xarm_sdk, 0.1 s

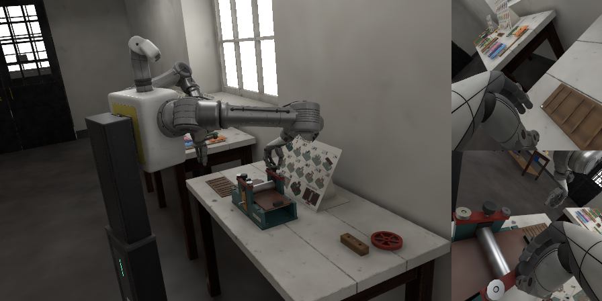R 552 -150 203, -1 0 -100, -31 95 0, 23, tips 15 31 134, 26 69 136, 7 71 135, -11 64 132. L 453 278 163, 0 0 -100, -51 -86 0, 38, tips 14 -24 134, 25 -78 136, 6 -78 136, -11 -78 131. Base. Camera -517 -1253 794, 56 77 -31, 78 -61 -11
right.set_servo_cartesian([552.1, -150.4, 203.0, 179.8, -0.5, -162.1])
right.set_gripper_position(186)
right.move_thumb(15.4, 31.2, 133.8)
right.move_index(25.5, 69.1, 135.6)
right.move_middle(6.6, 71.0, 135.4)
right.move_ring(-11.3, 63.8, 131.5)
left.set_servo_cartesian([452.6, 278.1, 162.9, -179.8, -0.2, -30.8])
left.set_gripper_position(310)
left.move_thumb(14.2, -23.7, 134.0)
left.move_index(24.6, -77.6, 135.6)
left.move_middle(6.4, -77.7, 135.5)
left.move_ring(-11.1, -78.3, 131.5)
base.move(0.0, 0.0, 0.0)

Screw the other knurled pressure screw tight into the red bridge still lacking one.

right.set_servo_cartesian([553.3, -150.8, 203.1, 179.7, -0.1, -163.5])
right.set_gripper_position(63)
right.move_thumb(16.4, 55.1, 125.3)
right.move_index(23.1, 54.4, 130.7)
right.move_middle(6.6, 60.4, 131.9)
right.move_ring(-11.3, 63.8, 131.6)
left.set_servo_cartesian([452.9, 278.2, 162.8, -179.9, -0.2, -30.8])
left.set_gripper_position(311)
left.move_thumb(14.4, -23.7, 134.0)
left.move_middle(6.7, -78.3, 134.8)
left.move_ring(-11.1, -78.8, 131.4)
base.move(-0.1, 0.0, 0.0)
